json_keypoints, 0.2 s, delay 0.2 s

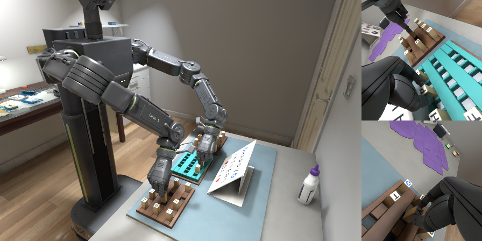R 515 -235 70, 0 0 -100, 11 -99 0, 4, tips 13 27 104, 13 49 105, 6 38 53, -8 35 47, -18 35 43. L 557 -4 55, 0 0 -100, 2 100 0, 6, tips 13 -26 104, 13 -52 105, 6 -38 53, -8 -36 47, -18 -35 43. Base. Camera 791 -657 588, -41 79 -45, 89 46 1
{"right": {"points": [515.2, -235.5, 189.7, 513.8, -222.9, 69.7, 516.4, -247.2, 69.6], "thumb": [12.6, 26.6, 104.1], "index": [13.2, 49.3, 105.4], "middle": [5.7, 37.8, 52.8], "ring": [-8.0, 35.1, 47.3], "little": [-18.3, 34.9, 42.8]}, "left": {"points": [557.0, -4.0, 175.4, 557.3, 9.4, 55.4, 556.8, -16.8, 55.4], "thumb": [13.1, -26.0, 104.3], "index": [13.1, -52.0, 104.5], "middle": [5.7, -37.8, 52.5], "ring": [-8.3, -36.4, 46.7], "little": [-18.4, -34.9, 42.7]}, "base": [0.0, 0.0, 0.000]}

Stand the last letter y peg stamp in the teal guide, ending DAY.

{"right": {"points": [512.1, -218.0, 233.0, 508.5, -208.2, 113.0, 515.4, -226.9, 112.9], "thumb": [13.7, 38.0, 100.6], "index": [15.3, 37.6, 101.4], "middle": [5.7, 37.8, 52.7], "ring": [-9.0, 36.1, 46.3], "little": [-18.0, 34.9, 42.6]}, "left": {"points": [556.9, -1.9, 198.8, 556.4, 18.0, 78.9, 557.1, -21.2, 78.8], "thumb": [13.0, -16.1, 104.2], "index": [13.1, -61.9, 104.5], "middle": [5.7, -37.3, 56.5], "ring": [-8.2, -34.4, 48.7], "little": [-18.4, -34.0, 45.2]}, "base": [-0.2, 0.0, 0.000]}
